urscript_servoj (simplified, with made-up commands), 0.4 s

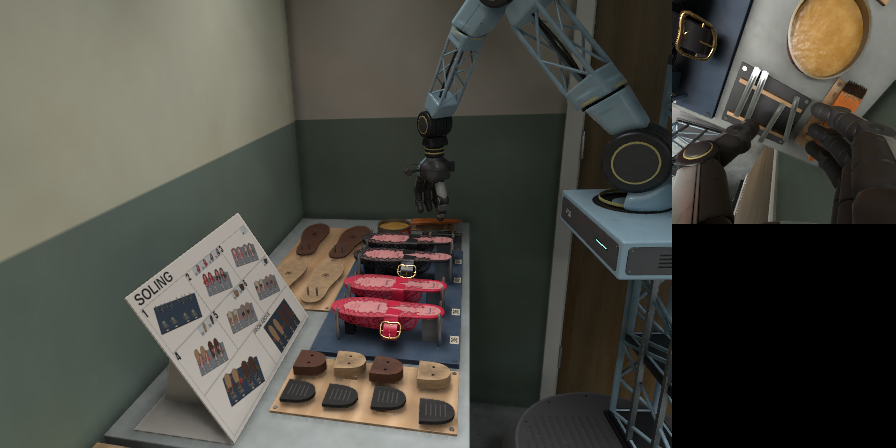R joints 28 34 -21 116 19 33 11, 465 -417 89, -1 -2 -100, 30 -95 2, 66, tips 0 -46 176, 30 44 178, 0 44 178, -30 44 178. Torso joints 489. Camera 593 1146 604, 12 -94 -33, -99 -10 -6
servoj([0.4944, 0.5891, -0.3619, 2.0325, 0.3339, 0.5678, 0.1835])
rq_move(144)
set_thumb([0.000, -0.046, 0.176])
set_index([0.030, 0.044, 0.178])
set_middle([0.000, 0.044, 0.178])
set_ring([-0.030, 0.044, 0.178])
set_torso([0.489])

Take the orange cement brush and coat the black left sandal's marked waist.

servoj([0.5556, 0.7111, -0.4145, 1.9046, 0.4270, 0.5669, 0.3280])
